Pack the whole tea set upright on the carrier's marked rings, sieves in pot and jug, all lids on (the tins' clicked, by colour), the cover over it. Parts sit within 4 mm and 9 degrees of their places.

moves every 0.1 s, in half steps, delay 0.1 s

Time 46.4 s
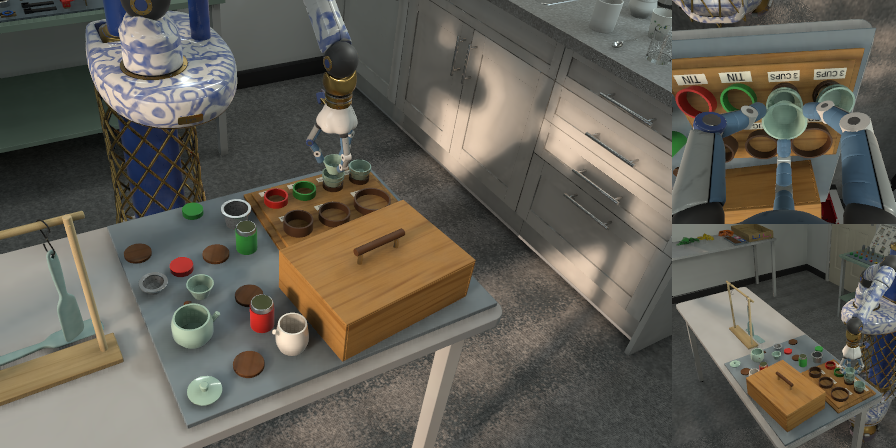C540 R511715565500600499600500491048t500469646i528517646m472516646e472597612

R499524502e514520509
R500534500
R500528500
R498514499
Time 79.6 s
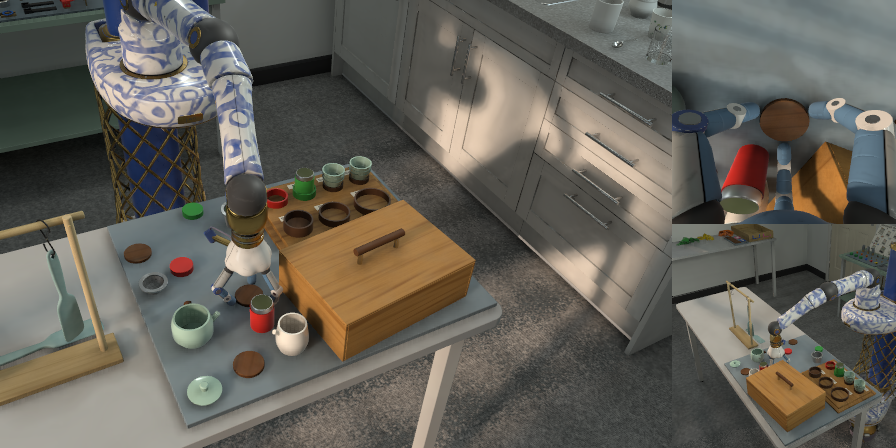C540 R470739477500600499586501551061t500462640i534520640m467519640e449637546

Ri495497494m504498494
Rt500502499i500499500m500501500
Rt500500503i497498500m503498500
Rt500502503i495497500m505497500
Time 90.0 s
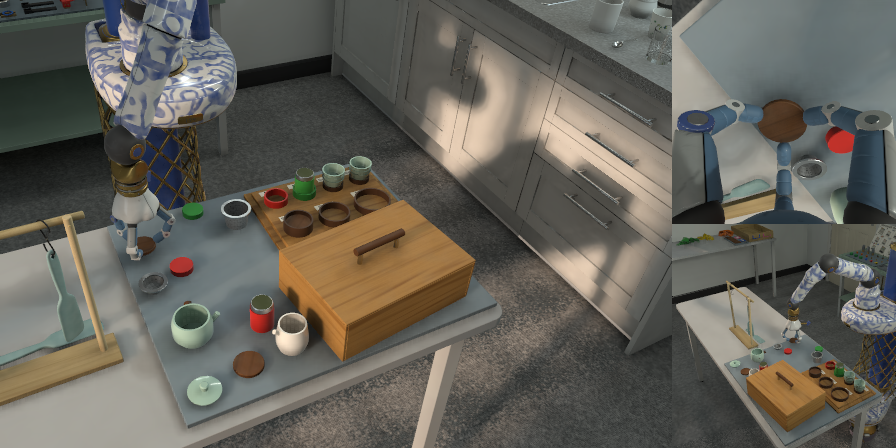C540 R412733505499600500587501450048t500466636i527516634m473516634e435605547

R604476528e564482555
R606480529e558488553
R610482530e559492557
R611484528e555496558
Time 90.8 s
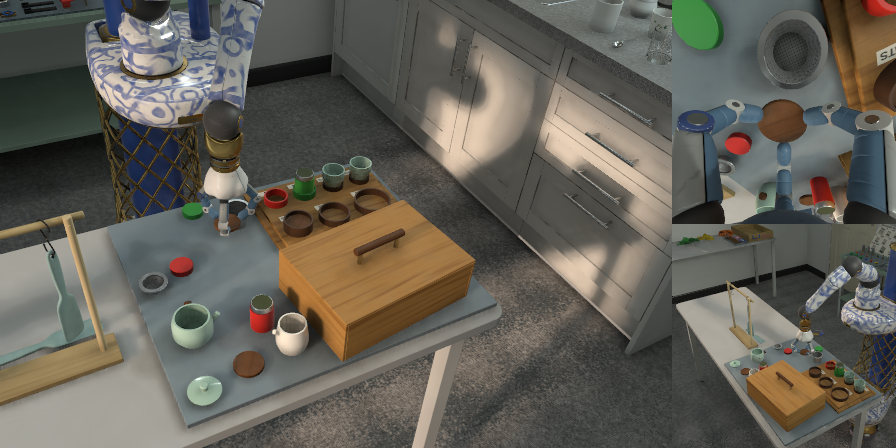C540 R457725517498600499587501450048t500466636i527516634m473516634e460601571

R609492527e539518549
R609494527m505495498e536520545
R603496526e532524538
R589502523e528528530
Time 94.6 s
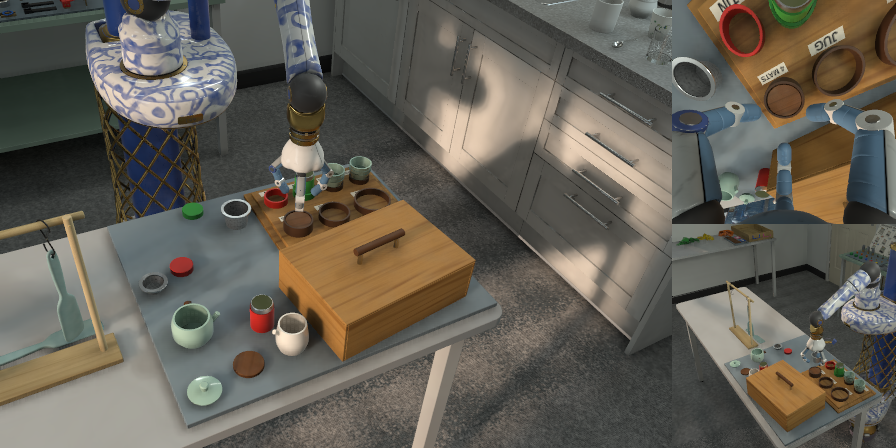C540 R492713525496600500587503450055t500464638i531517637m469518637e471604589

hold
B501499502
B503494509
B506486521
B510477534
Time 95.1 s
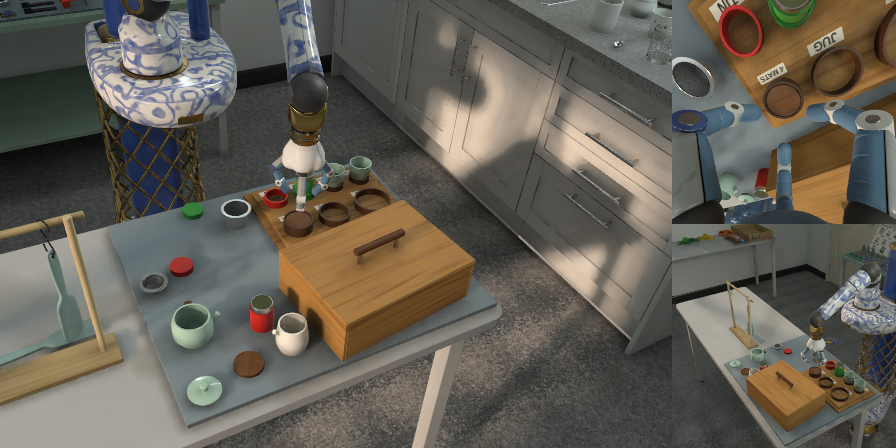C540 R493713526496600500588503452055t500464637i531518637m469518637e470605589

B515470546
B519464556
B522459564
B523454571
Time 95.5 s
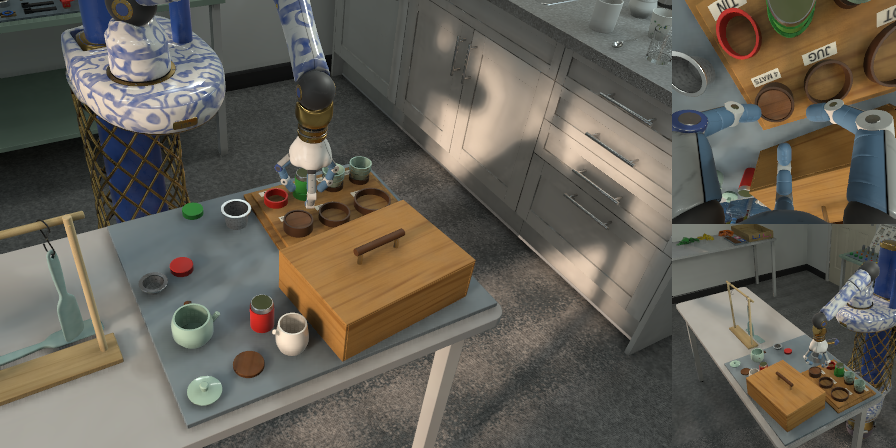C540 R497713529496600500593503463055t500464637i531518637m469518637e467605589

B526450577
B527449579
B527449579
B526451576
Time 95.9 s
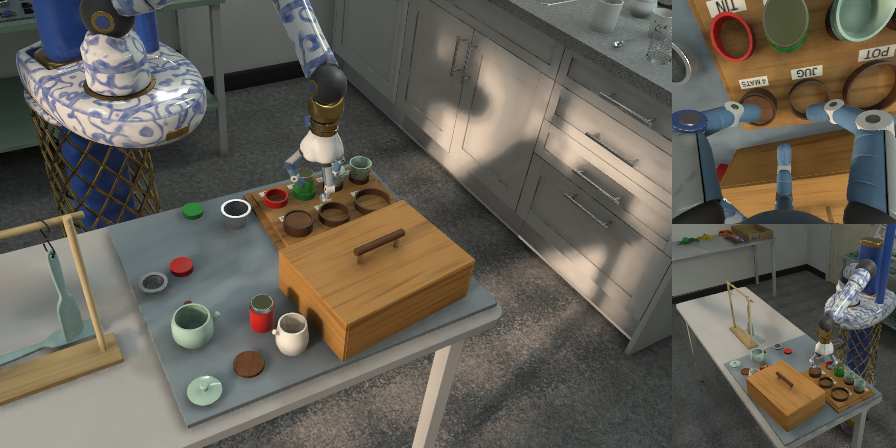C540 R504713535496600499599503486055t500464637i531518637m469518637e460605586

B525453574
B523457567
B520461560
B516468550
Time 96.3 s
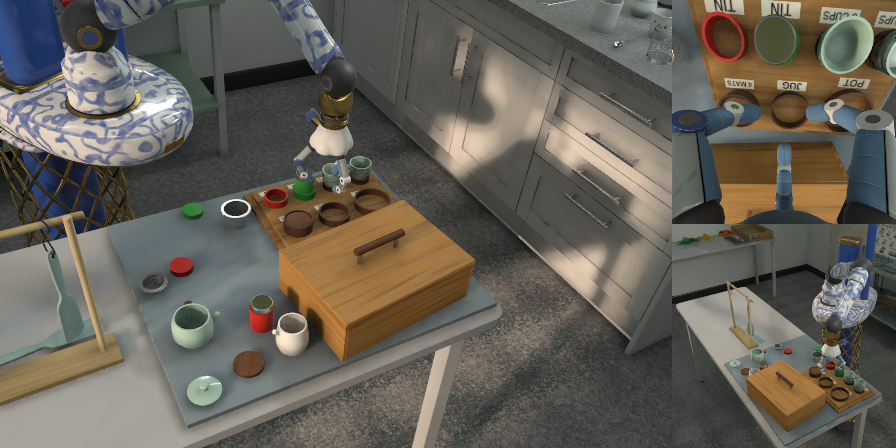C540 R508713542497600498600503505055t500464637i531518637m469518637e456605584

B512475539
B508483527
B504491513
hold
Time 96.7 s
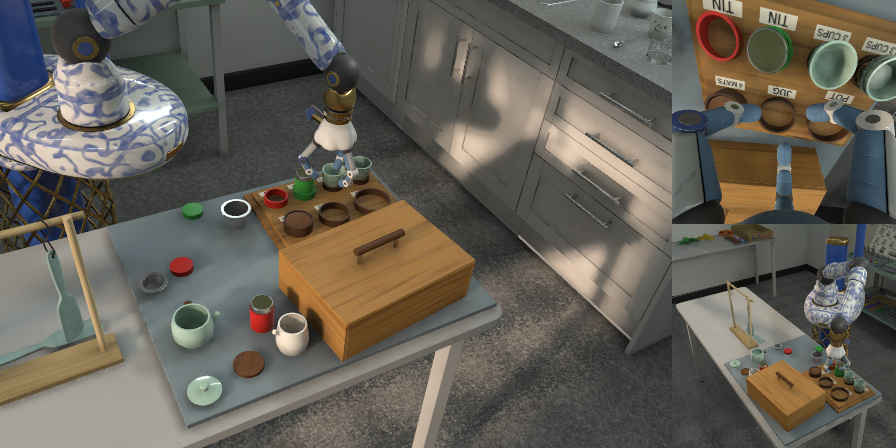C540 R510713546497600498598503517055t500464637i531518637m469518637e453605582

hold
hold
hold
R493488481t500498503i502502503m497501503
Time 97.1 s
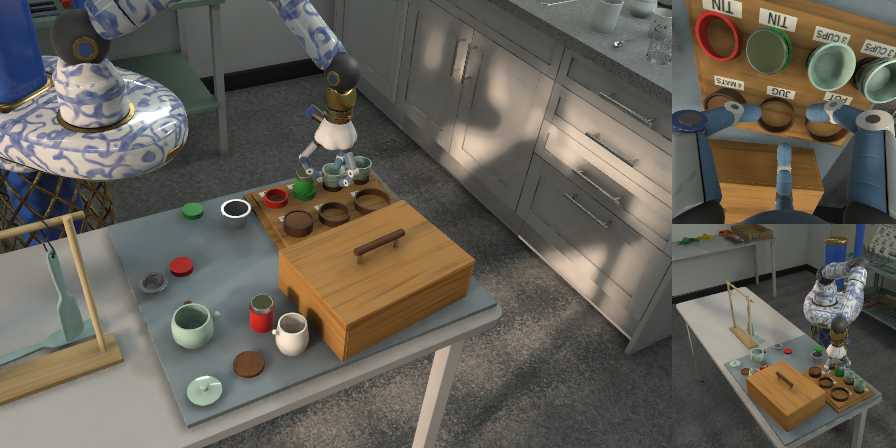C540 R510713546497600498598503518055t500464637i531518637m469518637e453605581

R486478459
R477474429t500499502
R471476407500502500500
R468480395e502482447
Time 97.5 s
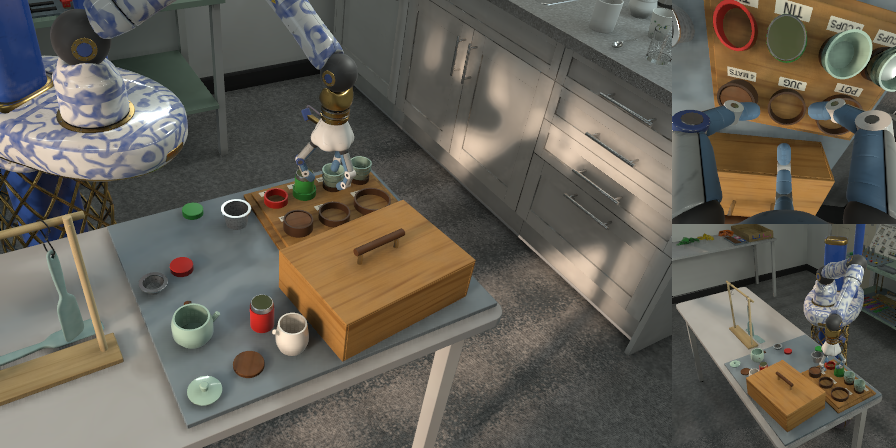C540 R506709536497600498598503518060t500462640i533519640m466519640e452600574

R466484392500502500500t500499500e504488446
R464488393500502500500e506492442
R465490390500504500500e504494439
R465494390e506500433
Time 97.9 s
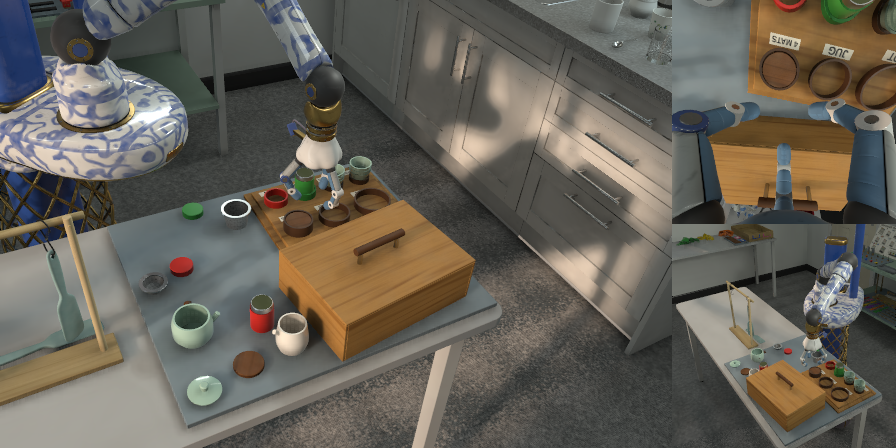C540 R500706516497600498599503516061t500462640i533520640m466519640e453598565

R465496390499502498500e505506431
R465500390501502497500e504510430
R466502392501504497500
R465506390
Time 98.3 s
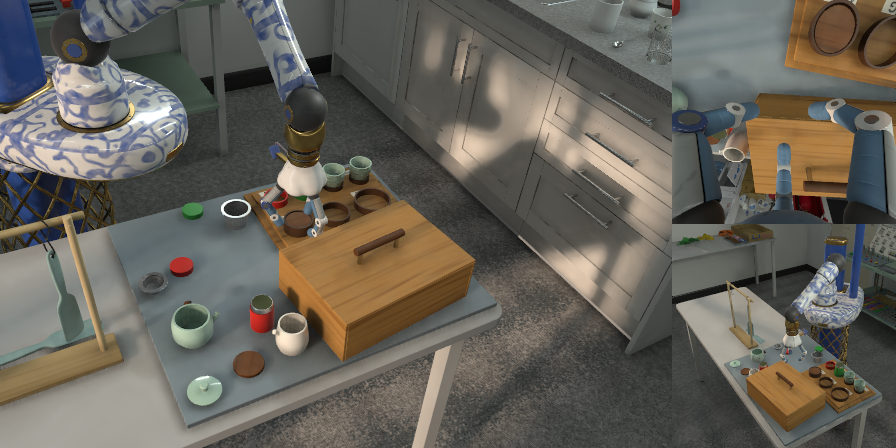C540 R493706493498600499599502515061t500461640i533520640m466519640e454599550

R465510390
R466514392499502498500e500532425
R466518392499504498500
R466524392
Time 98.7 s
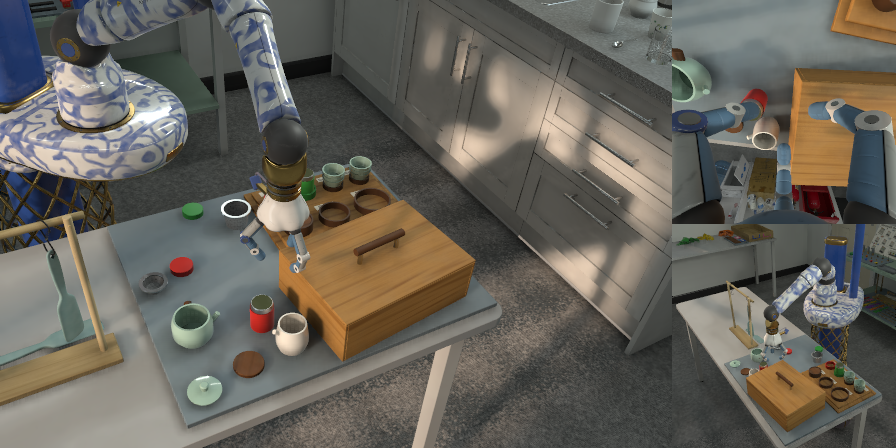C540 R485708470499600499599501513061t500461640i533520640m466519640e454604533

R467532393499504498500
R468542400
R471554407
R476570423499502498500e482578433
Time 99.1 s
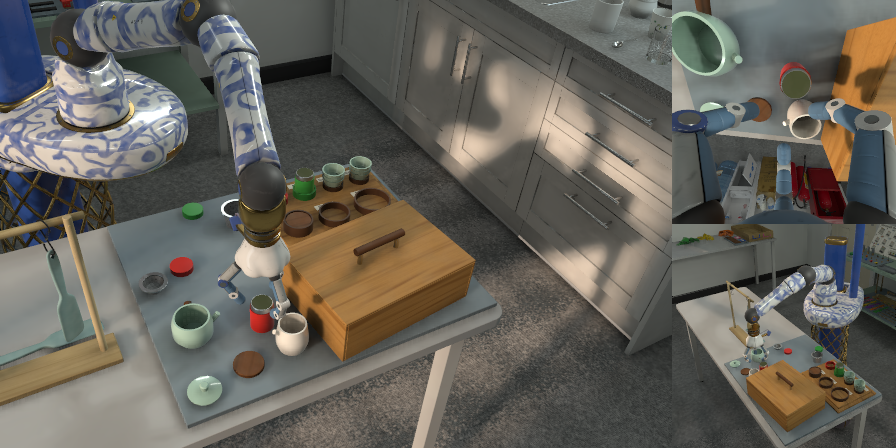C540 R478715447499600500599501510061t500461640i533520640m466519640e451615515

R484580439e482582445
R490574464e489568467
R495558484e494546483
R501534497
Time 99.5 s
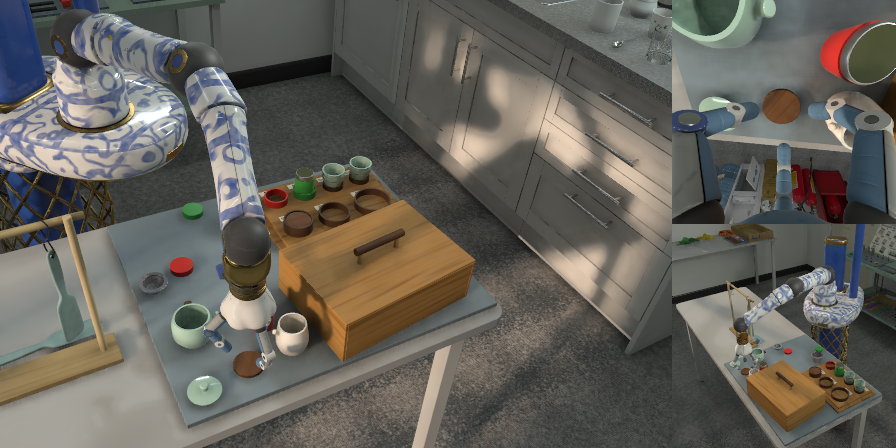C540 R474730434499600500600501510061t500461640i533520640m466519640e447631503

hold
hold
hold
hold
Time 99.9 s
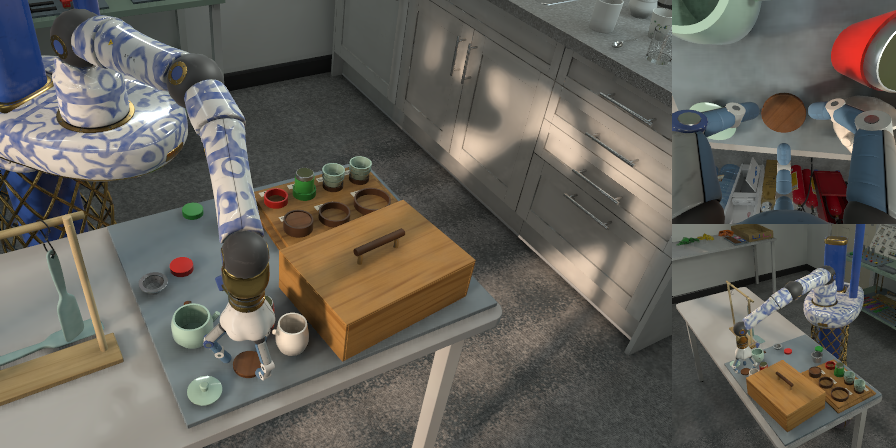C540 R474734434500600500600501510061t500461640i533520640m466519640e447634502

R500516500
R500532500
R500528500499500498500
R500512500
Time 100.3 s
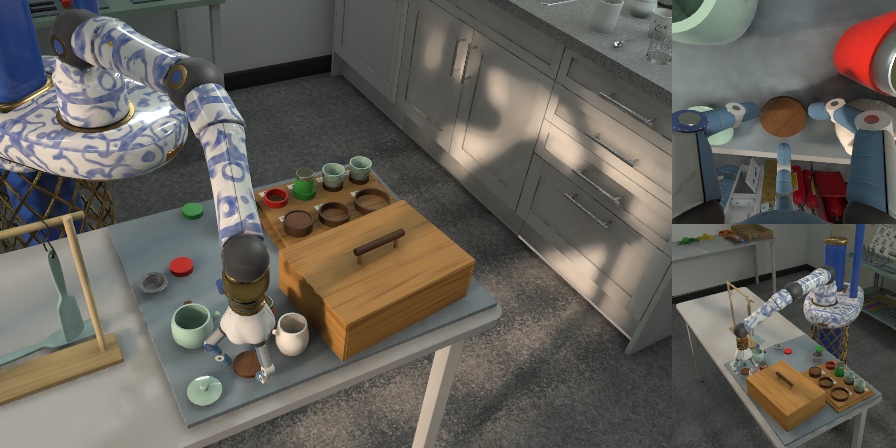C540 R474738434499600500600501510061t500461640i533520640m466519640e447637501

R501506502
Rt500500501
hold
Ri500500501
R500506500500500500500t500502499i498498497m503499497
Rt500506494i496497494m505498494
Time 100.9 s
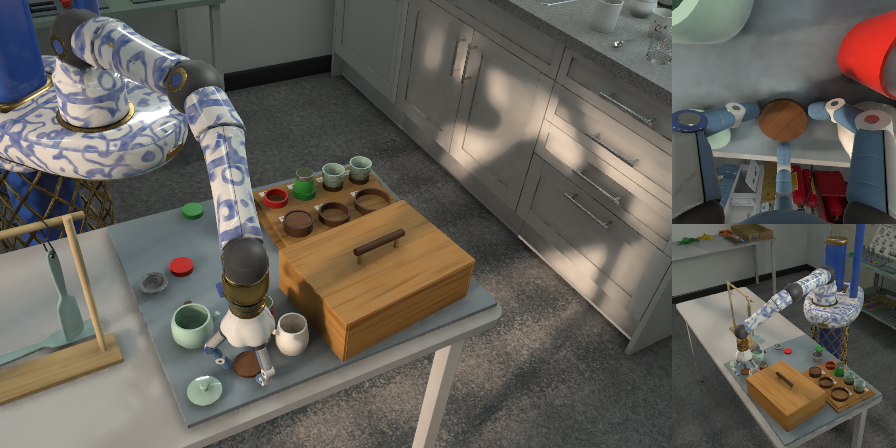C540 R474739434500600499600500510061t500461640i533519640m466519640e447637501

Rm504498494
Ri496498495m504498495
Rt500500502i498499500m501499500
Rt500500504i496498500m504497500
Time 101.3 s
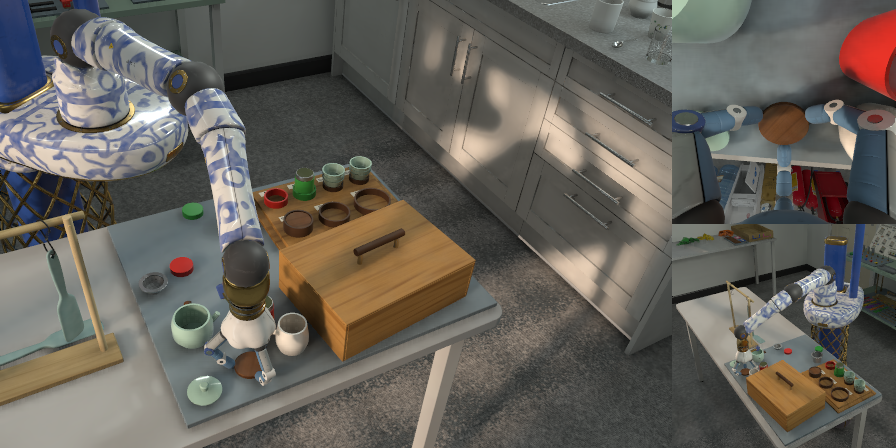C540 R474739434500600499600500510050t500466634i529516633m471517634e447637501

Ri496498501
R498500501t500503500i495497498m505497498
R498498501t500504497i495498497
R500498500
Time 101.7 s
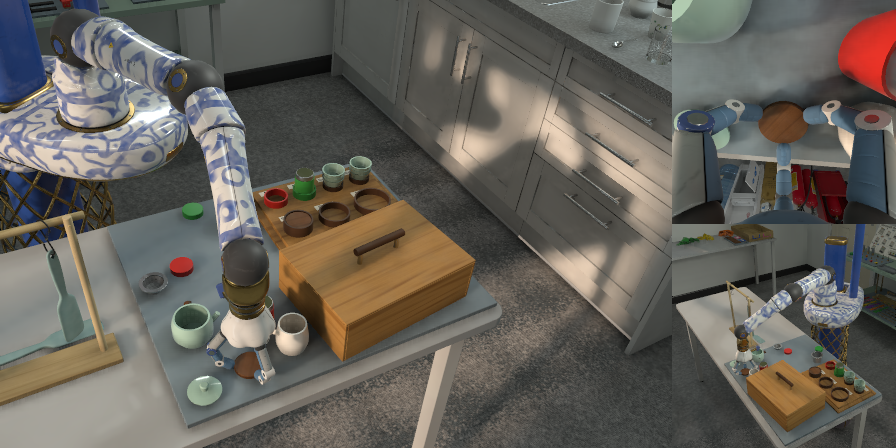C540 R474739434500600499600500510049t500465638i528515634m472516634e447637501

R500496500t500505497i495498497
R500496500i495497498m506497498
R500494500t500504499i494496498m507497497
R500494500t500505498i494496497
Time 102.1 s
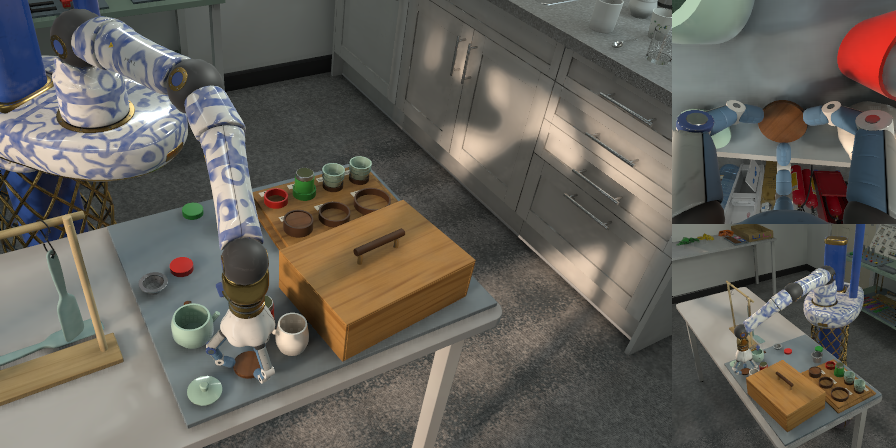C540 R474739434500600499600500510048t500467636i527516633m472516634e447637501

R500490500
R500472500i493496497
R499450506m506496497
R494430525
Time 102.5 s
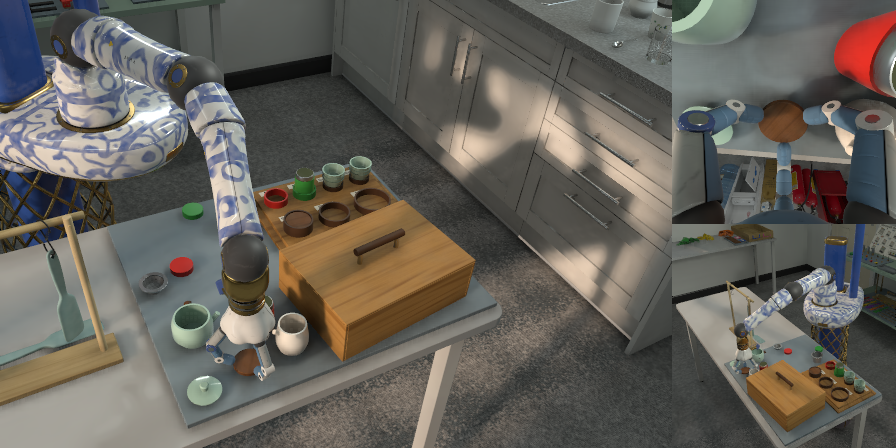C540 R474736434500600499600500510048t500467636i528515634m473516634e447634502

R490418548
R490426575e518406571
R490440593e517412581
R492456606e510420585
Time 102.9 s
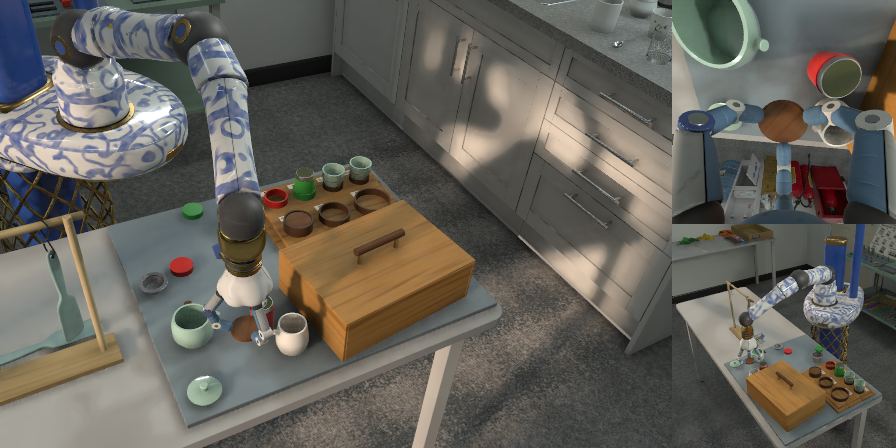C540 R472720443501600498600499510048t500467636i528515634m473516634e450617512

R496466611e504430582
R500476615e502440583
R507484613e500450580
R514490614e499462578
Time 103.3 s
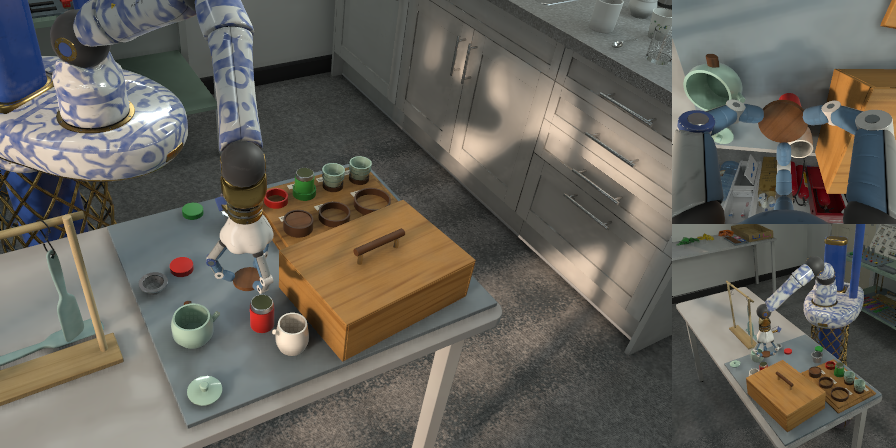C540 R471712466501600498600499509048t500467636i528515634m473516634e451601530

R518494613e498470577
R526500614e498478577
R531504610e499488571
R537510606e501496570
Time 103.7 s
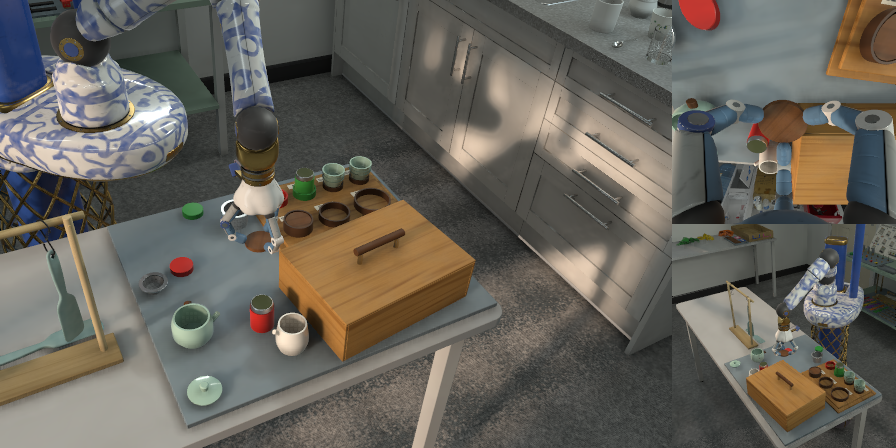C540 R475711489501600498600500509048t500467636i528515634m473516634e450593546

R542514606t500506497i494496497e503504566
R546522601e507514561
R549530594e511524556
R547542579
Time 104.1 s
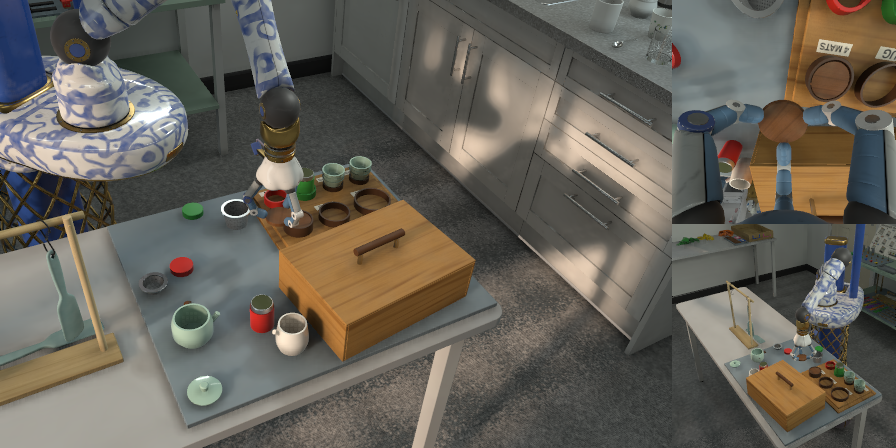C540 R484714512500600498600500509048t500467636i528515634m473516634e451594561

R539550563
R525544536
R510528513
R500512500
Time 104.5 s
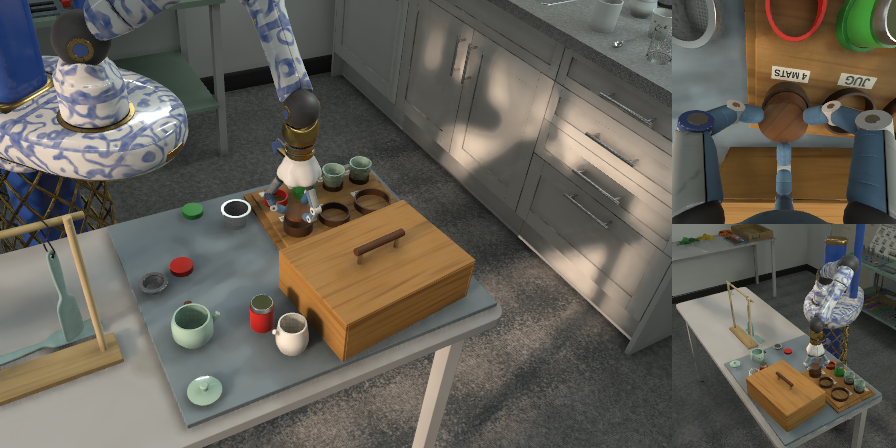C540 R492723525500600498600500509048t500467636i528515634m473516634e454601568

R499502498
R500500500
hold
Ri495495498m506496498
hold
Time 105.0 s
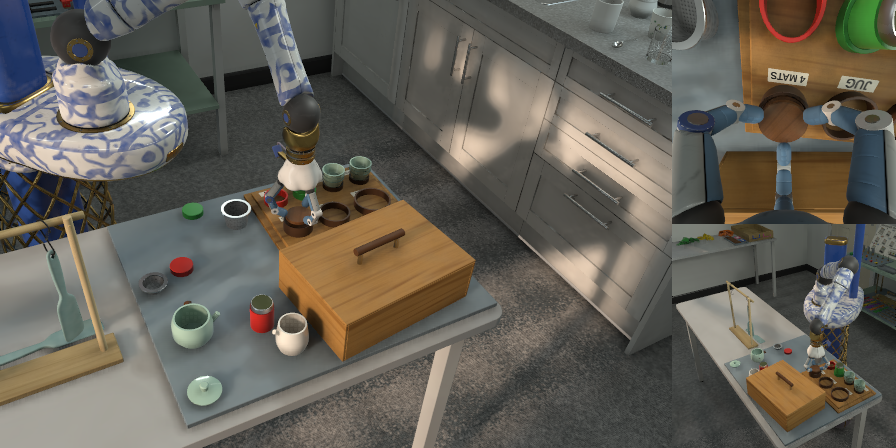C540 R492725525500600498600500509048t500467636i528515634m473516634e455602568

hold
R500502500501500502500
R500506500500500504500
R501510502499502506500
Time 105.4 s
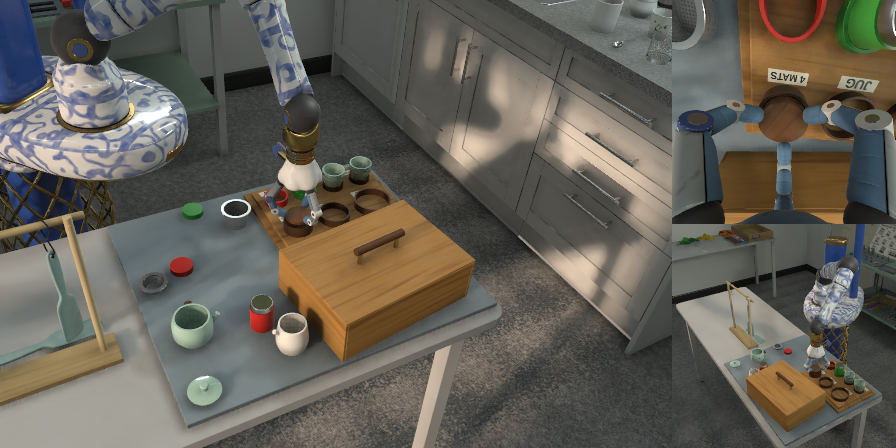C540 R492725525500600499600500509048t500467636i528515634m473516634e455602567

R501510502498502504500
R501510502
R500506500
hold
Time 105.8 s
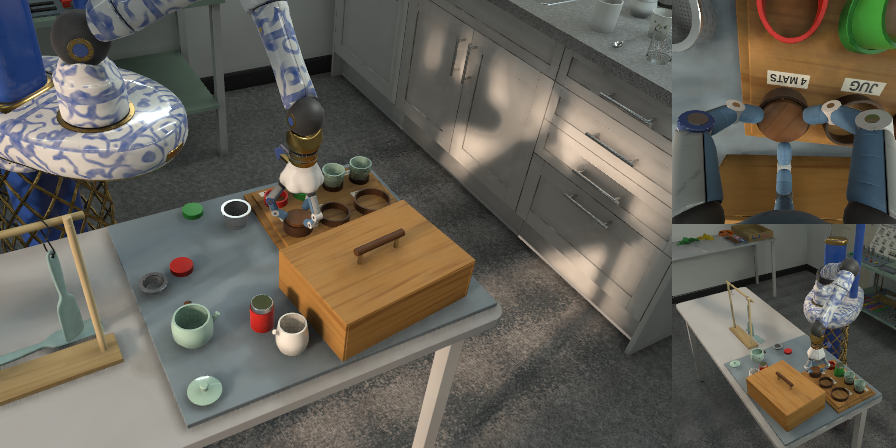C540 R492727525497600498600503508048t500467636i528515634m473516634e456605569

R500500500
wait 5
Rt500504499i497498499m502498499
R500502500t500500499i499500500m501500500
Rt500499501i501500501m499500501
Rt500498502i502501503m498501503
Rt500498503
Rt500498502
R500498500
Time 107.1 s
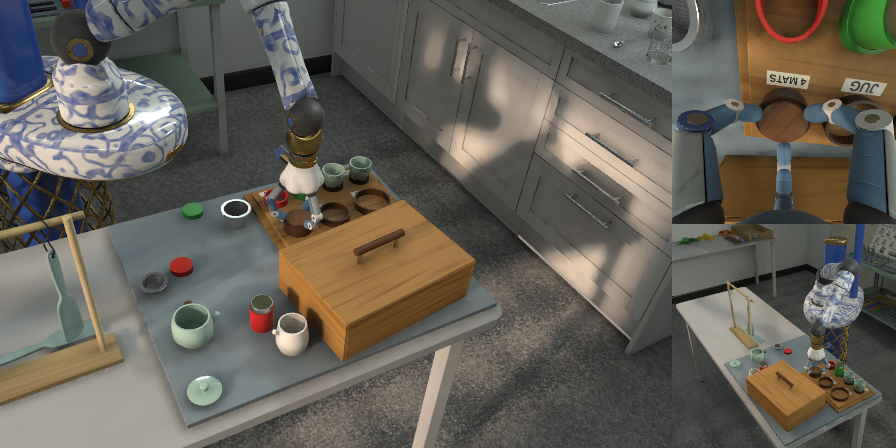C540 R492728525497600498600503508052t500464638i530516636m471517637e456605569

R500494500i501500501m500500501
R500476500
R500456500i500501500m500501500
R500444500t500500499i500501500m499501499
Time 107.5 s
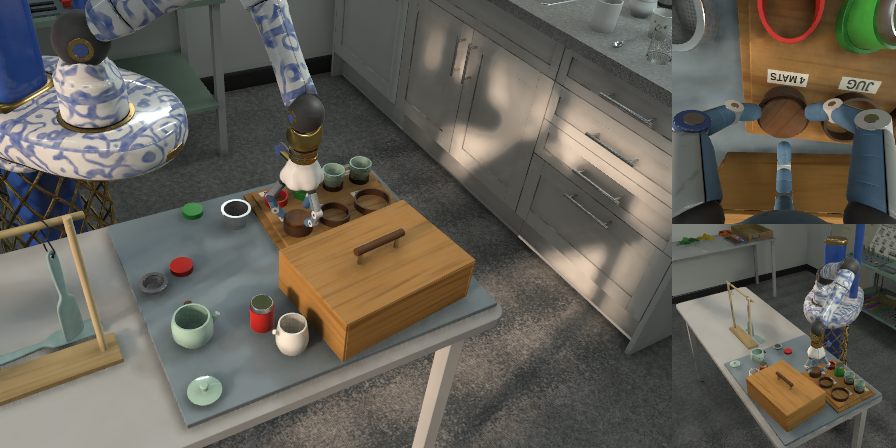C540 R493724525497600498600503508053t500464638i531516637m471517638e456604569

R498446501
R499464498i501501500m498500500
R500484500
Rm499500500
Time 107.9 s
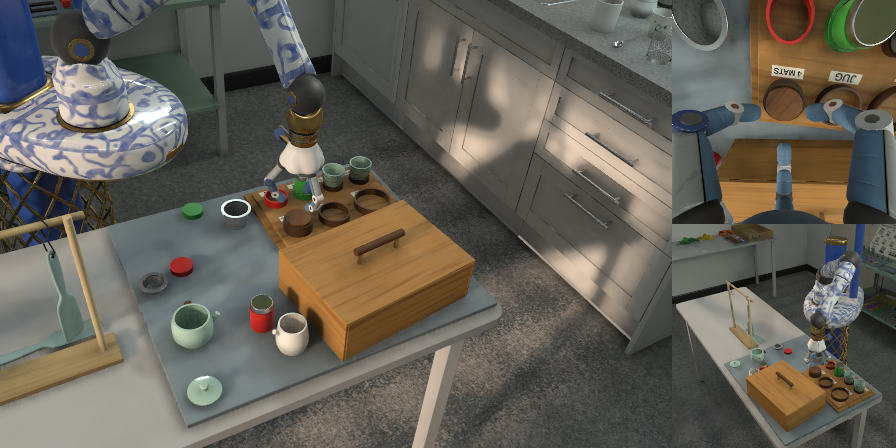C540 R492715525498600498600503508055t500464638i531517637m470518637e452597570

Ri500501500
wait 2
Rt500498502i502501502m498501502
Rt500488507i511506507m489507507
Rt500471511i525514511m475515511
Rt500462507i532518508m468519508
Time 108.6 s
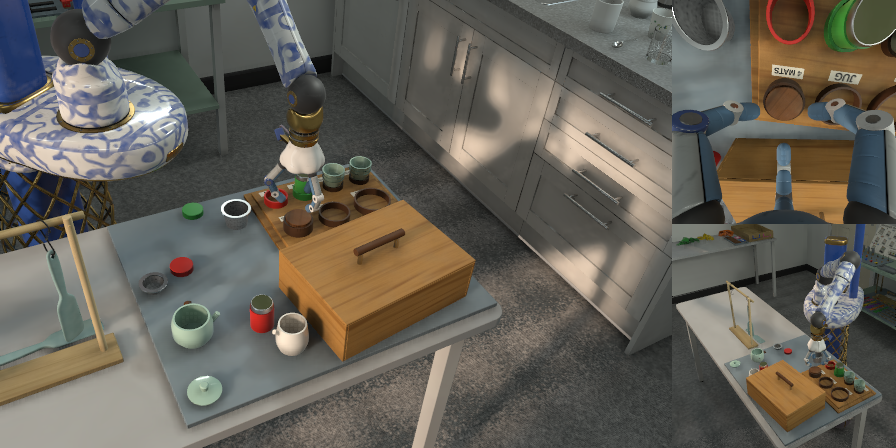C540 R493715525497600498600503508063t500460641i535520640m466520640e452597570

Ri528517502m471516502
Rt500483498
hold
Ri502501499
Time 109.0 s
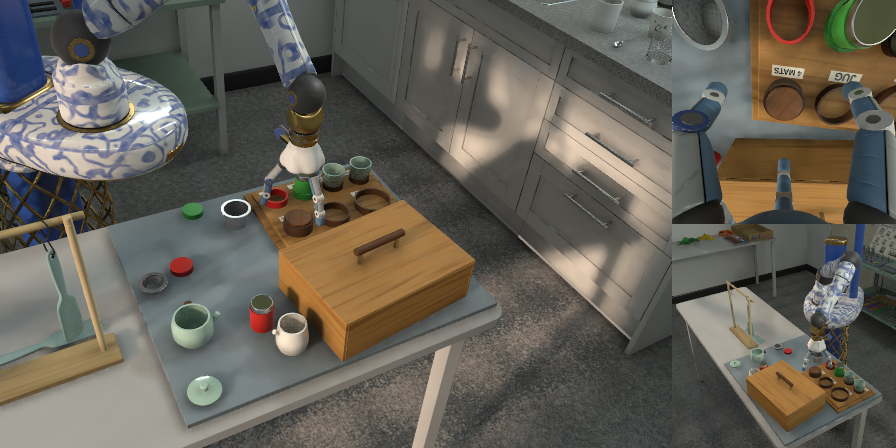C540 R493715525497600498600503508142t500422648i569540647m431540647e452597570

hold
hold
R498482489t500509500i495497500m505497500
R495466477500502500500t500513500i490494500m510495500
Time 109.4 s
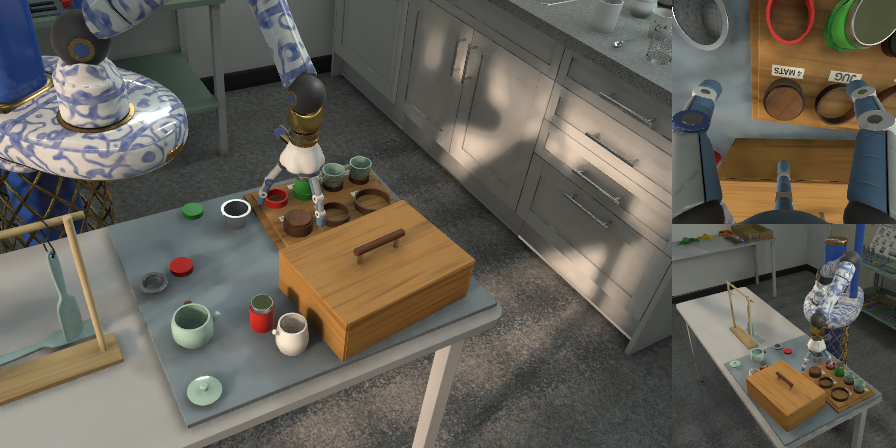C540 R493715525497600498600503508142t500418647i571541647m429541647e452597570

R490462461500504500500t500511500i490494500m510495500e492484486
R487468449500504500500t500507499i491494499m509495499e496490479
R487474440500506500500t500505500i491494500m509495500e500492469
R487480437502506499500t500505500i490494500m509495500e502494466
